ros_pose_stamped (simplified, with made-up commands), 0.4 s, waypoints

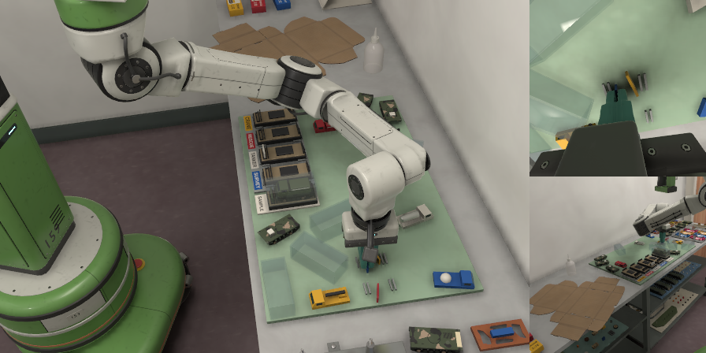R 776 -62 34, 0 0 -100, 96 28 0, 3. Base. Camera 802 -723 935, -22 67 -71, 97 23 -8
pose: {position: {x: 0.7759, y: -0.0620, z: 0.0338}, orientation: {x: 0.600, y: 0.800, z: 0.001, w: 0.001}}
gripper: {position: 0.0030}
base: {forward: 0.0000, left: 0.0000, turn_left: 0.000}

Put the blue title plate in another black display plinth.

pose: {position: {x: 0.7733, y: -0.0607, z: 0.0544}, orientation: {x: 0.600, y: 0.800, z: 0.001, w: 0.001}}
gripper: {position: 0.0003}
base: {forward: -0.0001, left: 0.0000, turn_left: 0.000}
